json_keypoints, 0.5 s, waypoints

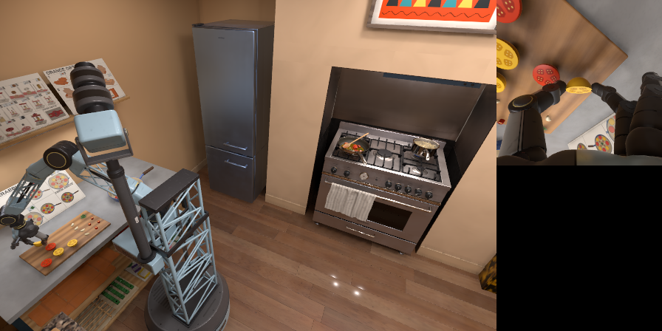R 666 412 72, 13 -10 -99, 83 56 5, 44, tips 0 -36 176, 30 114 166, 0 32 178, -30 111 167. Base. Camera -881 619 1288, 41 -71 -57, -87 -50 0
{"arm": {"points": [650.6, 423.4, 190.1, 638.9, 393.7, 70.0, 692.3, 429.4, 73.2], "thumb": [0.0, -35.7, 175.7], "index": [30.3, 113.6, 166.1], "middle": [0.0, 31.9, 178.1], "ring": [-30.3, 111.4, 167.2]}, "base": [0.0, 0.0, 0.000]}

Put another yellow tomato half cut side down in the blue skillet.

{"arm": {"points": [686.7, 309.8, 183.7, 646.8, 344.1, 73.0, 689.9, 368.9, 76.4], "thumb": [0.0, -32.3, 175.1], "index": [30.3, 113.5, 166.2], "middle": [0.0, 27.0, 177.2], "ring": [-30.3, 111.1, 167.4]}}
